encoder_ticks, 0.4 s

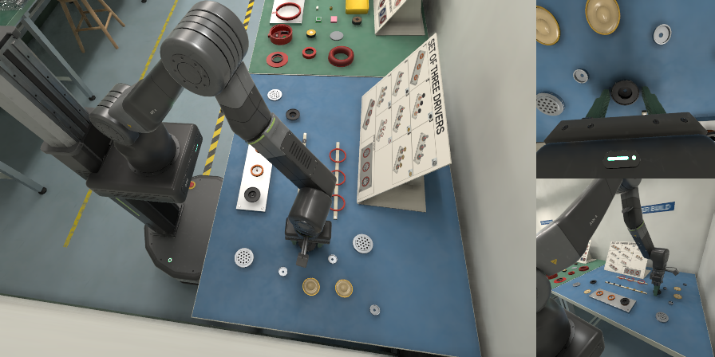R joints 16 57 83 0 40 74, 552 -207 18, 0 0 -100, -100 0 0, 58. Torso joints 493. Base. Camera 551 -449 840, -14 46 -88, 99 13 -9
2228,2698,2988,2049,2505,2891,58,493,0,0,2048

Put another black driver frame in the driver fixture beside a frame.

2229,2697,2990,2051,2500,2888,55,493,0,0,2048
